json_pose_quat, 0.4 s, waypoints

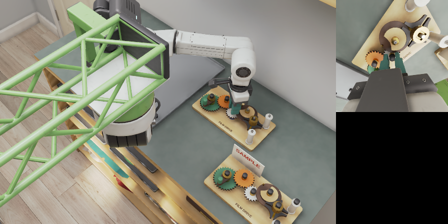R 767 -35 886, 0 0 -100, -60 -80 0, 19. Base. Camera 50 -431 1916, 42 43 -80, 70 -71 -2
{"arm": {"position": [0.767, -0.035, 0.886], "rotation": [0.001, 0.949, -0.315, -0.001], "gripper": 0.019}, "base": [0.000, 0.000, 0.000]}

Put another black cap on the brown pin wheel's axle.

{"arm": {"position": [0.767, -0.034, 0.890], "gripper": 0.027}}
